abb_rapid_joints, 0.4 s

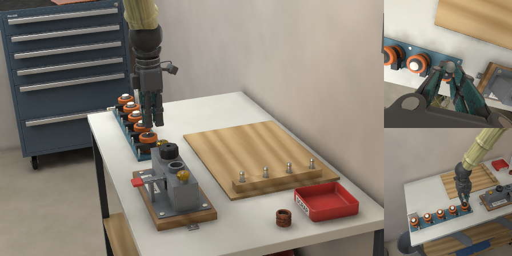R joints 120 9 27 109 -62 -32 68, 666 -57 100, -1 0 -100, -5 -100 0, 20. Torso joints 810. Camera 311 -1546 686, 28 88 -38, 95 -32 -6
MoveAbsJ [120.5,9.1,27.3,108.9,-62.3,-31.6,68.3], vmax, fine, tool0;
g_MoveTo 20.5;
Set_torso [810.3];

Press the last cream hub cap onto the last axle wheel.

MoveAbsJ [121.6,7.5,25.7,111.8,-63.4,-28.6,71.2], vmax, fine, tool0;
g_MoveTo 0.0;
